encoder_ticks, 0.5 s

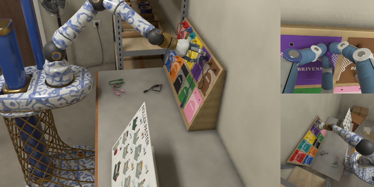R joints -16 43 -47 90 126 30 6, 779 -159 333, 91 -11 -39, -26 -90 -35, 7, tips 0 -9 146, 10 6 146, -11 6 146. Torso joints 585. Base. Camera 326 -1332 963, 10 81 -57, 99 -13 -1
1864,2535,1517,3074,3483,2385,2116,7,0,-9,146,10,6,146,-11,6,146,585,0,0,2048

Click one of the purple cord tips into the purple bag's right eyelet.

1875,2552,1526,3048,3477,2378,2130,0,0,0,141,-1,-1,140,2,-1,139,585,0,0,2048
